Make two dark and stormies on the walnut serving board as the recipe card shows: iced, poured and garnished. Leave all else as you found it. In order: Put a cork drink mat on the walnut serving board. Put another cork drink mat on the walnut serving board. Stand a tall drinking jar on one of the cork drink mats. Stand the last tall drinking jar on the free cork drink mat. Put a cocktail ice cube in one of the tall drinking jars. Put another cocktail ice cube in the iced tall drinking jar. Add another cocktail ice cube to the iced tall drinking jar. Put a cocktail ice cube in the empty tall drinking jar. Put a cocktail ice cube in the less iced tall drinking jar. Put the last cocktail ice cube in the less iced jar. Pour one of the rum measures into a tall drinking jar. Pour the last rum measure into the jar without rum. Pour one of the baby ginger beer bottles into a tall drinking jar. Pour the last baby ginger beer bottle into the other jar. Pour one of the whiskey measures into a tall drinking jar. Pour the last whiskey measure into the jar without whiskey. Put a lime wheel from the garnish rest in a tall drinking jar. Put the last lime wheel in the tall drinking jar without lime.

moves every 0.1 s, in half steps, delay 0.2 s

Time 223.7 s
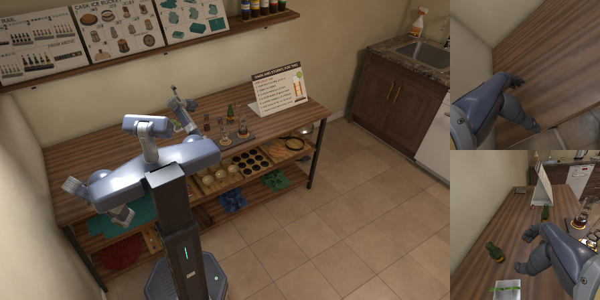C541 R429781676473575560593503537056t515511624i524582625m506582625r490540566l479539560e461789588 L305813521503600503548501412096t515512623i521394624m504394625r487393622l472396602e361822491

B509513493
B506510495
B503506497
hold
hold
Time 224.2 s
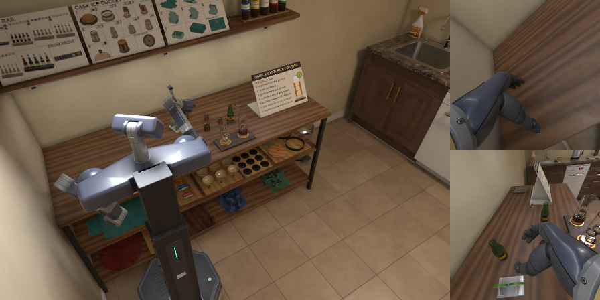C541 R426782676475575561594503535056t515511624i524582625m506582625r490540566l479539560e454789587 L297813524503600502545500411096t515512623i521394624m504394625r487393622l472396602e350822494

hold
hold
hold
hold
hold
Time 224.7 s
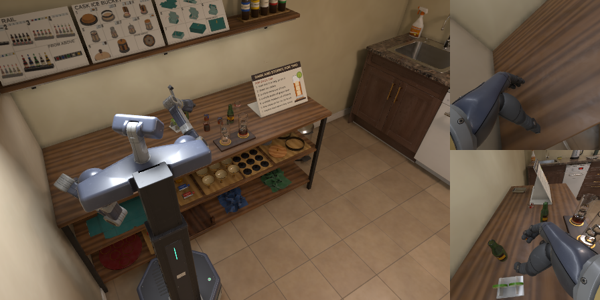C541 R426781676475575561594504534056t515511624i524582625m506582625r490540566l479539560e453789586 L297813524503600502545501411096t515512623i521394624m504394625r487393622l472396602e350822494

hold
R513488497500494500500
R528480494498486500500
R558484486496482499500
R580498481495482497500
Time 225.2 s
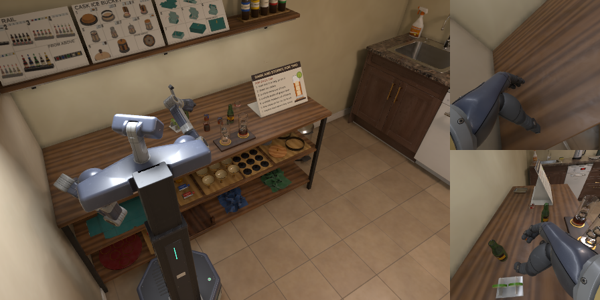C541 R428780676473576560593503537056t515511624i524582625m506582625r490540566l479539560e454789586 L297813525503600502545501411096t515512623i521394624m504394625r487393622l472396602e350822494

R589516477493488494500
R588534474492492492500
R580550472490496492500e543532460
R572560471492500492500e538534457
R562566469492500492500
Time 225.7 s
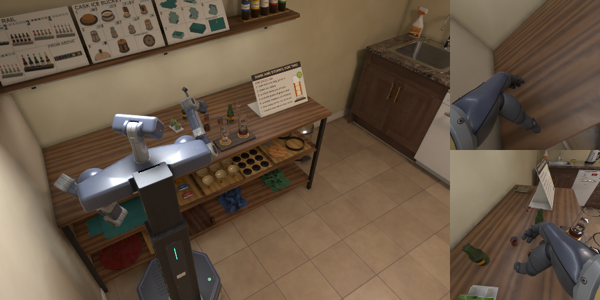C541 R449784670470581551588502548056t515511624i524582625m506582625r490540566l479539560e466795580 L298813524503600502545501411096t515512623i521394624m504394625r487393622l472396602e350822494

R551570472492500492500
R532564483493498494500
R514550493495498497500
R505526497
R500508498
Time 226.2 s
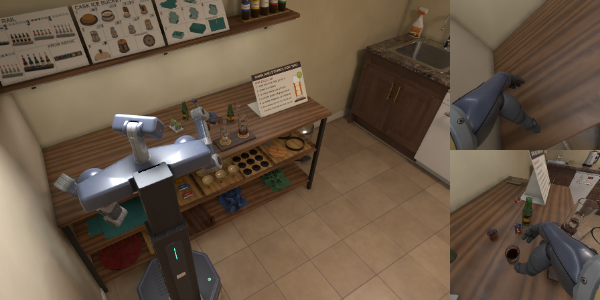C541 R463803664475586544587500549056t515511624i524582625m506582625r490540566l479539560e473805568 L298813524503600502545501411096t515512623i521394624m504394625r487393622l472396602e350822494

hold
hold
hold
hold
R498496498
